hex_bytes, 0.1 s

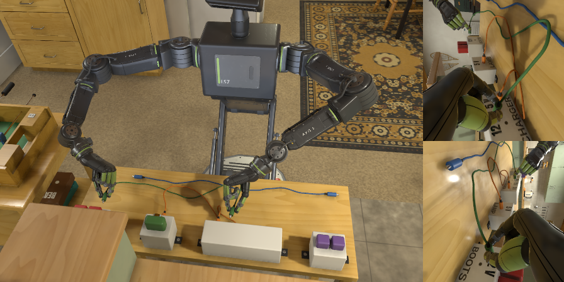R -410 974 715, -1 71 -71, 100 -4 -5, 2, tips 14 34 125, 16 58 126, 6 45 64, -10 43 57, -22 41 52. L 6 976 644, -19 70 -68, 97 3 -24, 2, tips 13 -35 125, 17 -59 126, 7 -45 64, -10 -43 57, -22 -41 52. Base. Camera 1047, -5 72 69, 100 6 0

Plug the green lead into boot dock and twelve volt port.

8107DD8628307F3841FFF80080080080080080080080080080080080080080080081982885C7917EF79EFFF800800800800800800800800800800800800800800800800800800
